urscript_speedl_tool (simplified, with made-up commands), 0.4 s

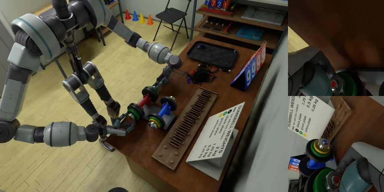R -181 1003 682, 57 0 82, 69 54 -48, 26, tips 22 26 153, 22 89 155, 9 55 83. L -9 1003 930, -56 0 -83, 47 -83 -31, 26, tips 22 -25 153, 22 -89 154, 9 -55 83. Base. Camera 1090, -7 75 65, 100 9 0

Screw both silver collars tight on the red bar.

right: speedl(in_tool([0.001, 0.002, 0.003, -0.01, -0.01, 0.35]), a=5)
right: rq_move(233)
right: set_thumb([0.004, 0.019, -0.011])
right: set_index([0.005, -0.018, -0.010])
right: set_middle([0.000, 0.002, -0.013])
left: speedl(in_tool([0.000, -0.001, 0.000, 0.00, -0.01, 0.33]), a=5)
left: rq_move(233)
left: set_thumb([0.003, -0.019, -0.010])
left: set_index([0.005, 0.018, -0.010])
left: set_middle([0.000, 0.000, -0.010])
set_base([0.000, 0.000, 0.000])
